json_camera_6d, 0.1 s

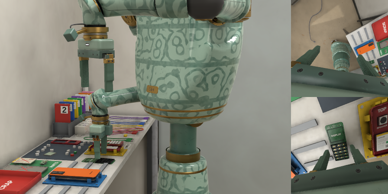R -174 219 1603, 0 99 17, 25 -16 95, 60. L -130 -32 1091, 0 99 16, -61 -12 78, 110. Base. Camera 503, 0 -99 -16
{"right": {"position": [-0.174, 0.219, 1.603], "rotation": [-0.968, -0.043, 0.247, 0.251, -0.161, 0.955], "gripper": 0.060}, "left": {"position": [-0.130, -0.032, 1.091], "rotation": [-0.791, 0.101, -0.604, -0.612, -0.124, 0.781], "gripper": 0.110}, "base": [0.000, 0.000, 0.000]}

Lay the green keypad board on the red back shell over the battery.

{"right": {"position": [-0.174, 0.222, 1.605], "rotation": [-0.969, -0.041, 0.245, 0.249, -0.157, 0.956], "gripper": 0.060}, "left": {"position": [-0.130, -0.032, 1.091], "rotation": [-0.790, 0.100, -0.605, -0.613, -0.124, 0.780], "gripper": 0.110}, "base": [0.000, 0.000, 0.000]}
